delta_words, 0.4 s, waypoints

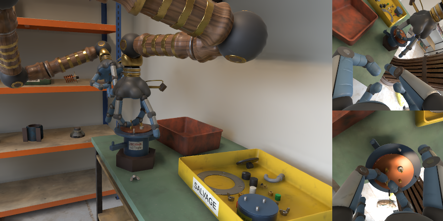R -115 265 899, 0 100 0, -60 0 -80, 8, tips 0 -14 162, 116 0 177, 1 13 162, -123 0 174. L -214 182 1138, 35 65 -68, 29 -76 -58, 14, tips 0 0 178, 34 0 132, 0 -34 132, -34 0 132. Base. Camera 401, 1 22 98, 100 -4 0

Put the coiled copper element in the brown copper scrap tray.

R right 1 up 26 away 1 tipaway 1 tipleft 1 close 8t500511492i499500500m499482486r505500503 L right 0 tipnear 1 close 1t500499500i500500500m500500500r500500500 B499500500
